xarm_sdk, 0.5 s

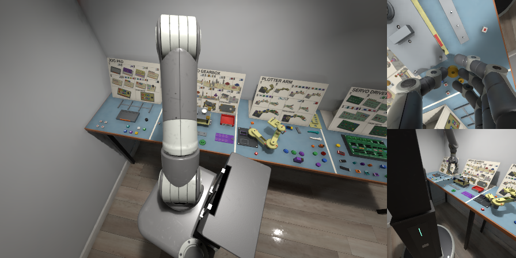R 334 -448 140, 1 4 -100, 31 95 4, 19, tips 0 -19 175, 30 13 176, 0 23 179, -30 13 176. Base. Head -64 56. Camera -30 92 874, 25 -50 -83, -90 -44 0
arm.set_servo_cartesian([333.7, -448.0, 139.7, 177.7, 0.0, 162.0])
arm.set_gripper_position(107)
arm.move_thumb(0.0, -19.1, 175.4)
arm.move_index(30.3, 13.2, 176.4)
arm.move_middle(0.0, 23.4, 178.9)
arm.move_ring(-30.3, 12.8, 176.4)
base.move(0.0, 0.0, 0.0)
head.move(-64.0, 55.9)

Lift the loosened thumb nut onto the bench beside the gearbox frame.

arm.set_servo_cartesian([372.8, -419.3, 83.3, 177.9, -0.1, 106.8])
arm.set_gripper_position(23)
arm.move_thumb(0.0, -11.6, 172.8)
arm.move_index(30.3, 12.2, 176.4)
arm.move_middle(0.0, 12.8, 175.9)
arm.move_ring(-30.3, 12.7, 176.5)
base.move(0.1, -0.1, 0.0)
